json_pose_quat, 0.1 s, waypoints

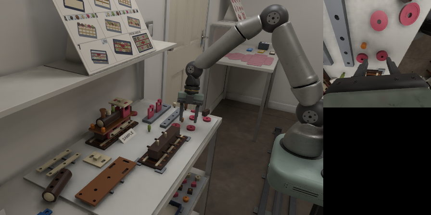R 510 68 53, -7 27 -96, -98 -22 1, 54. Base. Camera 167 1047 591, 40 -81 -43, -89 -46 4
{"arm": {"position": [0.510, 0.068, 0.053], "rotation": [0.085, -0.774, 0.618, 0.112], "gripper": 0.054}, "base": [0.000, 0.000, 0.000]}

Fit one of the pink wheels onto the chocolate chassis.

{"arm": {"position": [0.500, 0.068, 0.051], "rotation": [0.140, -0.807, 0.531, 0.216]}}
